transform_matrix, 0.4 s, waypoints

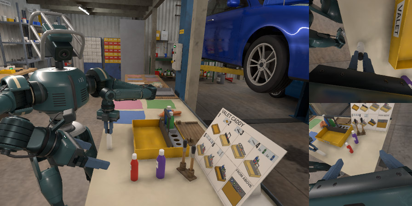R 612 -188 271, 14 81 -58, 99 -16 0, 110. L 266 118 112, -1 0 -100, 89 46 -1, 15. Base. Camera 1032 -444 588, -60 74 -31, 77 64 4
right matrix: 0.092 0.986 0.137 0.612 0.569 -0.165 0.805 -0.188 0.817 0.003 -0.577 0.271; gripper: 0.110
left matrix: -0.463 0.886 -0.015 0.266 0.886 0.463 -0.002 0.118 0.005 -0.014 -1.000 0.112; gripper: 0.015
base: 0.000 0.000 0.000

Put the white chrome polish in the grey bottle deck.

left matrix: -0.464 0.886 -0.013 0.298 0.886 0.464 -0.003 0.134 0.004 -0.013 -1.000 0.171; gripper: 0.009
